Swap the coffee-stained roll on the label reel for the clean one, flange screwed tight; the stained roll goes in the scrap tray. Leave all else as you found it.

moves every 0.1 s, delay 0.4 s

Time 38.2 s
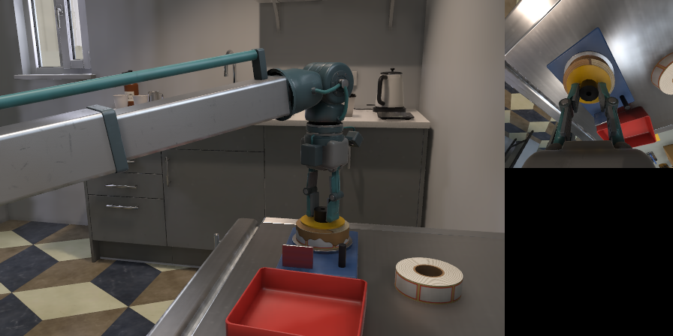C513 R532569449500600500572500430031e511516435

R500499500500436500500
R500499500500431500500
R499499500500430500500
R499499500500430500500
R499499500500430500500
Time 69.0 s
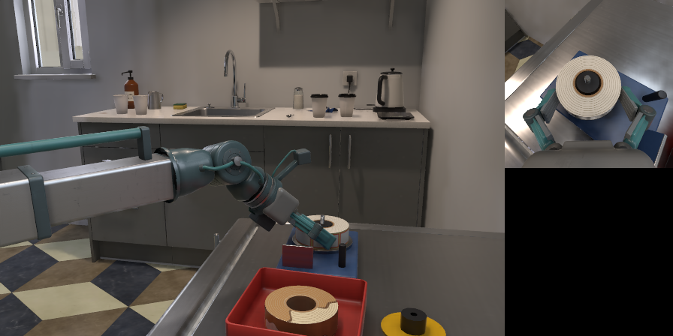C513 R529580447571564529538500407096e468544417

R502452484499503505460
R511464469498505510460
R518482456498507515460
R523496447497508519500
R524502444497509520460
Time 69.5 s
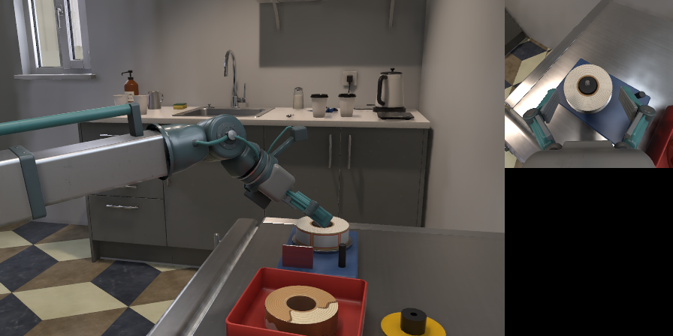C513 R527567445570565528537500407096e466535415

R524503444496509520500
R524504444496510520500
R525503444496510520500
R524503443497510520500
R524503443497509521500
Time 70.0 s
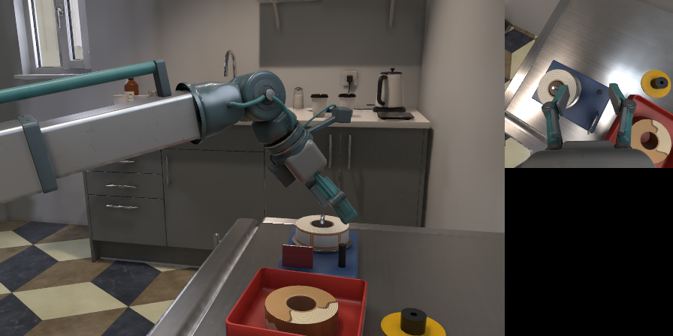C513 R535561426555581518526504404060e480520405

R524504444497509521500
R523507447496509520500
R520513453496509520500
R513524466496508518500
R507532481497507515500
